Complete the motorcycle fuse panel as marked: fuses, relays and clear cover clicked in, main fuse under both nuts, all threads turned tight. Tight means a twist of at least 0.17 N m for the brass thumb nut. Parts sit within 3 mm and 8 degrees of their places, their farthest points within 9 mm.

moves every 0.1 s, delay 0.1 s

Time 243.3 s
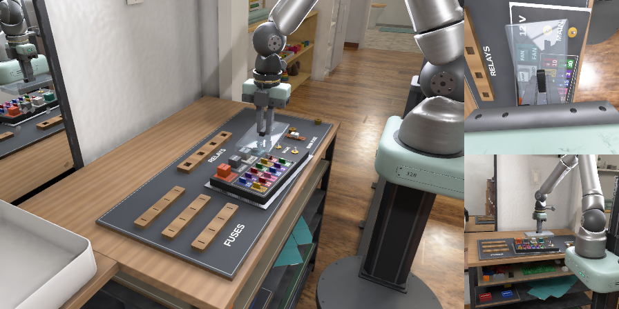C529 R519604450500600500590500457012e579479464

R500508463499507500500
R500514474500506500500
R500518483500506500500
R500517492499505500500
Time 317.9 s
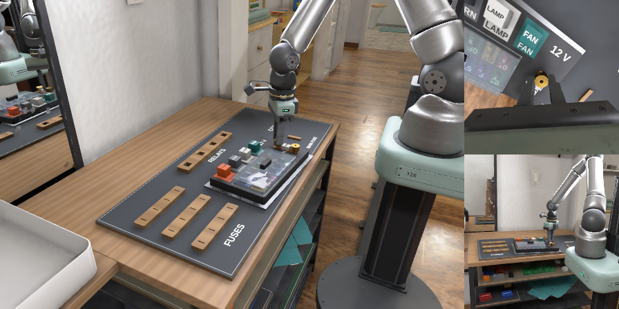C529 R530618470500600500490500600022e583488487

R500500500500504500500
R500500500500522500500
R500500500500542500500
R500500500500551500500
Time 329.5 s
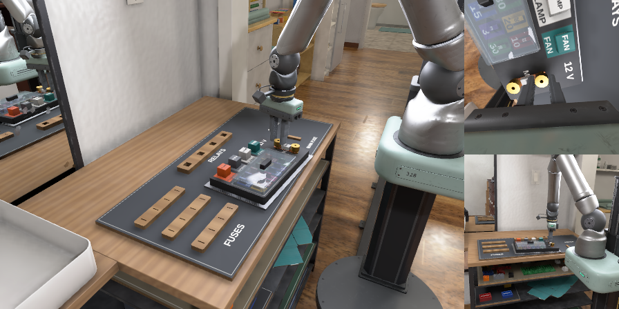C529 R530619470500600500443500582022e564485432

R500501500500553500500
R500501500500553499500
R500501500500553500500
R500501500500553500500
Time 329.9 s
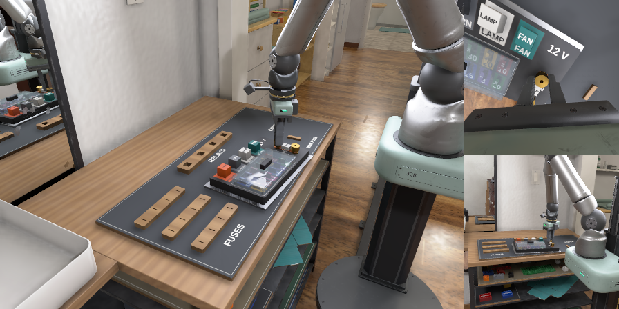C529 R530619470500600500521500598022e561489423

R500501500500541500500
R500501499500519500500
hold
hold
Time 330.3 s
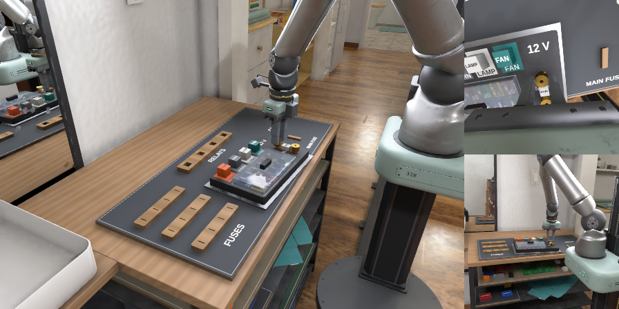C529 R530619470500600500564500577022e559491419

R500501499500499500510
R500501499500499500508
hold
hold
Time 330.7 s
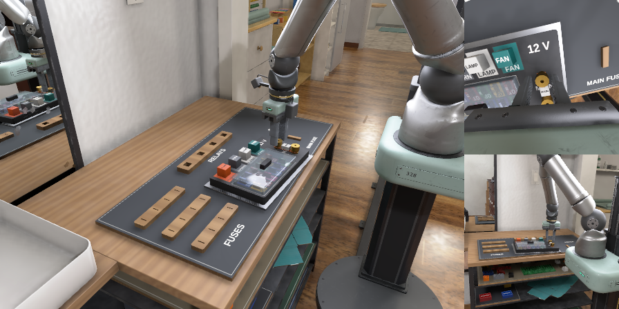C529 R530619470500600500563500577030e559491419

R500500501500496500500e502497505
R500500501500478500500e504493512
R500499500500458500500
R501500500500449500500
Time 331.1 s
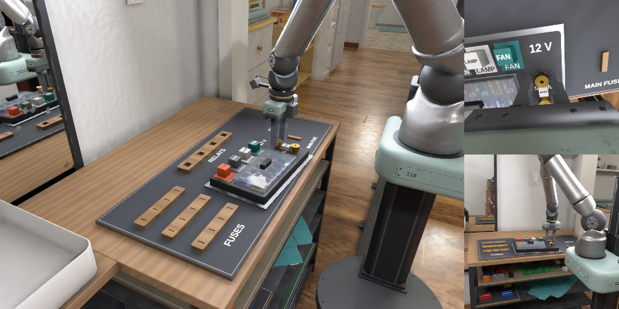C529 R530619470500600500543500590030e560489423

R501500500500448500500
R500500500500449500500
R500500500500449500500
R500500500500448500500
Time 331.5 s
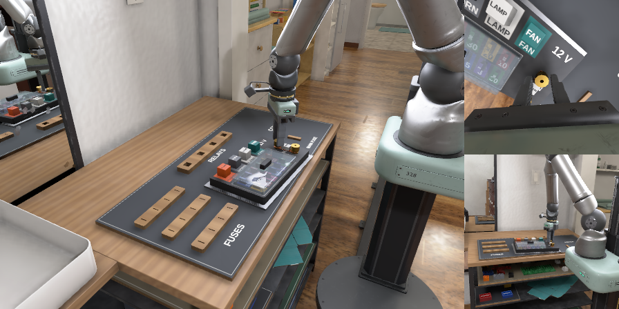C529 R530619470500600500456500590030e564485432

R500500500500448500500
R500500500500448500500e507494520
R500500500500448500500
R500499500500448500500
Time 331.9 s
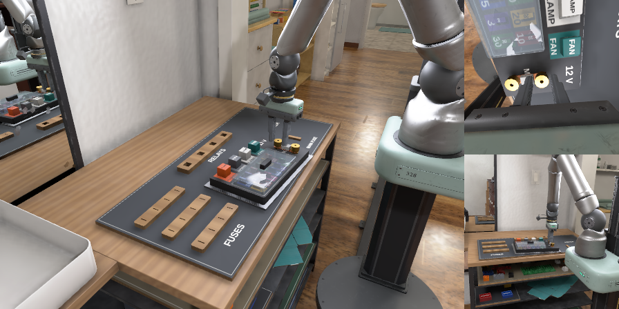C529 R530619470500600500408500540030e566483440

R500500500500449500500
R500500500500449499500
R500500500500448499500
R500500500500448500500
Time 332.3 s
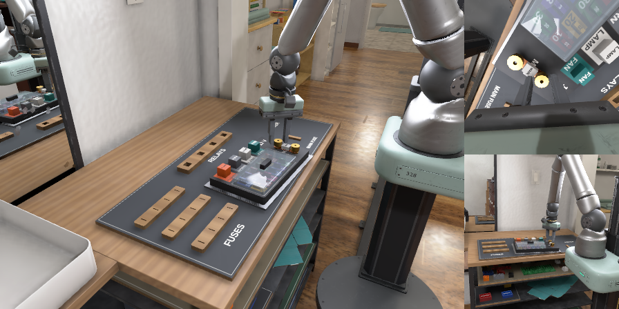C529 R530619470500600500407500462030e569482446

R500500500500449500500
R500500500500449500500
R500500500499448500500
R500500500499448500500
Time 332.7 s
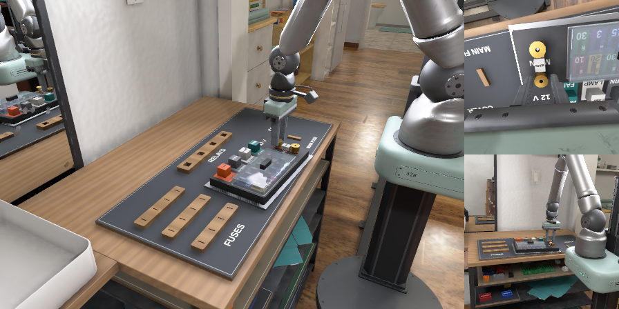C529 R530619470500600500462500407030e571481453

R500500500500449500500e506500517
R500500500500449500500
R500500500500448500500
R500500500500448500500
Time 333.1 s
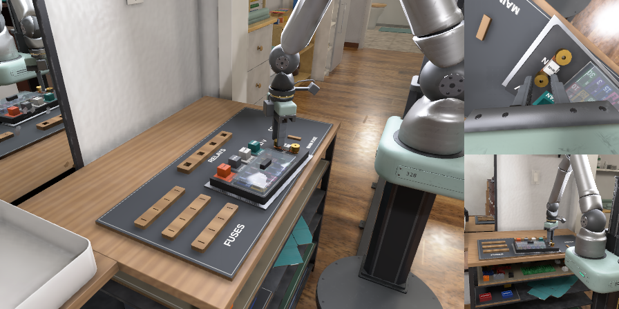C529 R530619470500600500540500408030e574481460

R500500500500449500500
R500500500500449500500
R500500500500448500500
R500500500500448500500
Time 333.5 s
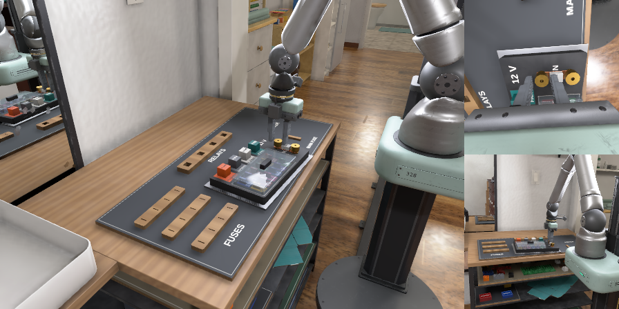C529 R530619470500600500594500465030e576482467

R500500500500449500500
R500500500500449500500e507504520
R500500500500448500500
R501501500500448500500
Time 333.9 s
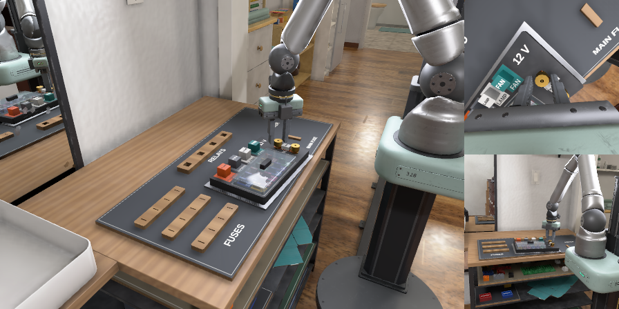C529 R530619470500600500590500543030e579484475

R500500500500449500500
R500500500499449500500
R500500500499452500500
R500500500500471500500
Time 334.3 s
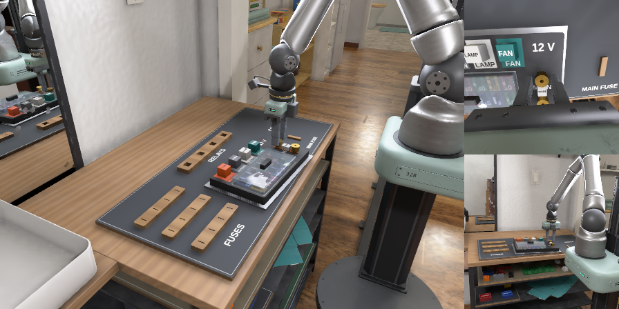C529 R530619470500600500533500595030e581486483

R500500500500490500500
hold
hold
R500500500500501500470
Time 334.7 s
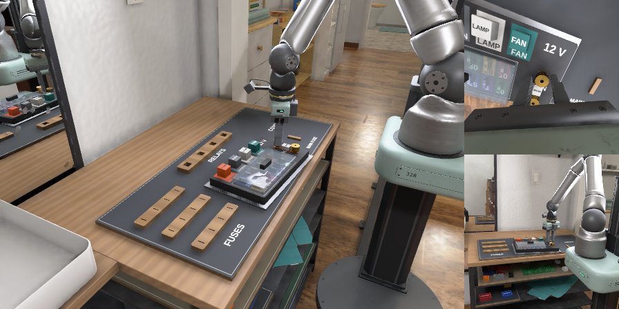C529 R530619470500600500515500599030e582487484

hold
hold
hold
R500500500500504500500
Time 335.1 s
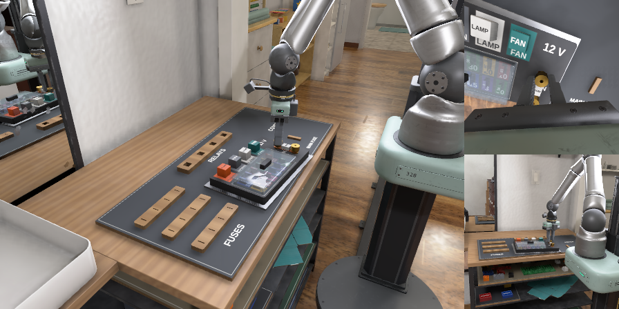C529 R530619470500600500516500599022e582487484

R500500500500523500500
R500500500500543500500
R500500500500552500500
R500500500500554500500
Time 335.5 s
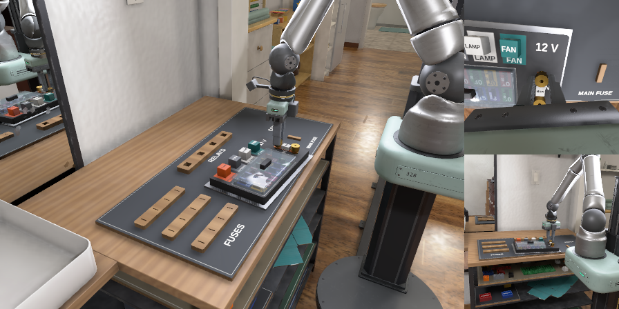C529 R530619470500600500557500582022e580484478

R500500500500554500500
R500500500500554500500
R500500500500554500500
R500500500500553500500
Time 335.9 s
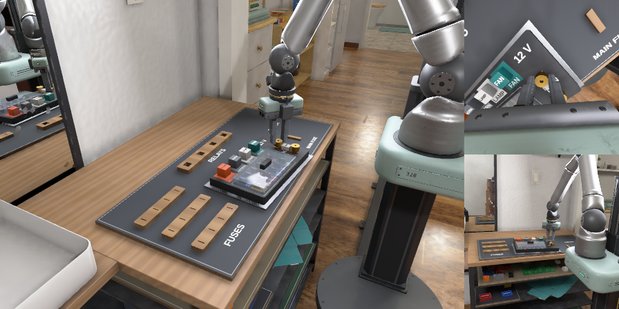C529 R530619470500600500600500502022e577482470

R500500500501553500500
R500500500501553500500
R500500500500554500500e495499487
R500500500500554500500
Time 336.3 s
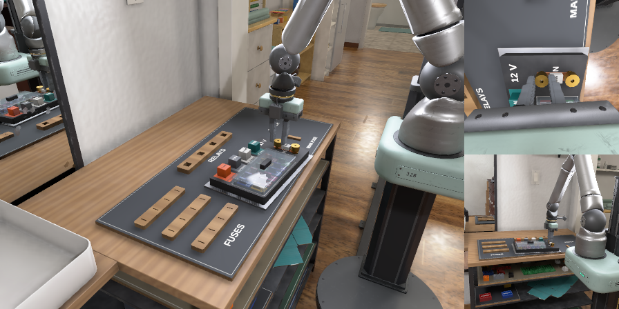C529 R530619470500600500576500435022e574481462

R500500500500553500500
R500500500500553500500
R500500500500554500500
R500500500500554500500
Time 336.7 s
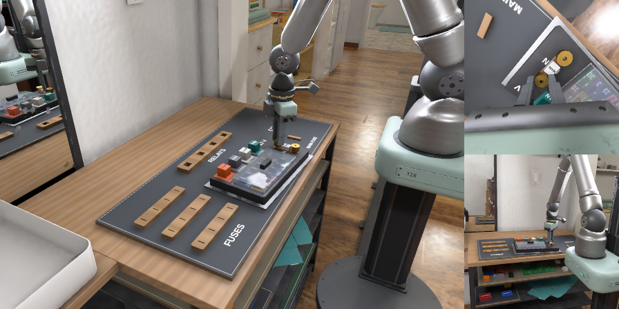C529 R530619470500600500504500400022e572481455

R500500500500553500500
R500500500500553500500
R500500500500554500500
R500500500500554500500
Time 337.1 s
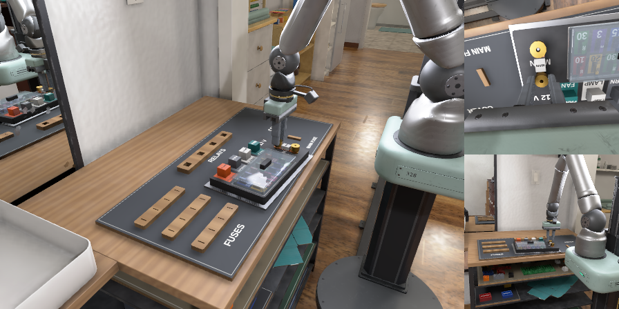C529 R530619470500600500429500430022e569481448

R500500500500554500500
R500500500500554500500e496502487
R500500500500553500500
R500500500500550500500
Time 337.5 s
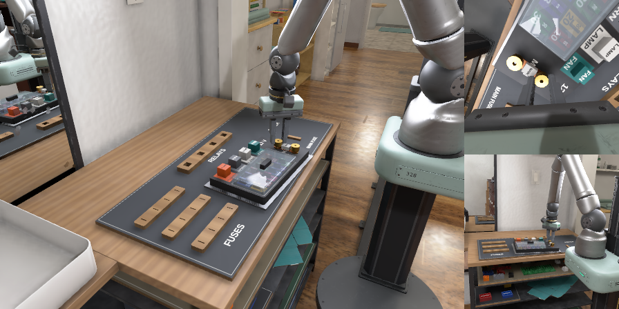C529 R530619470500600500401500514022e567483442

R500500500500532500500
R500500500500513500500
hold
hold
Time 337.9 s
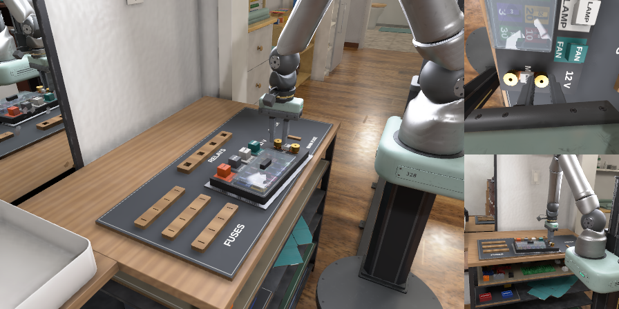C529 R530619470500600500409500541023e566483439

R500500500500515500500
R500500500500527500500
R500500500500520500500
R500500500500507500500
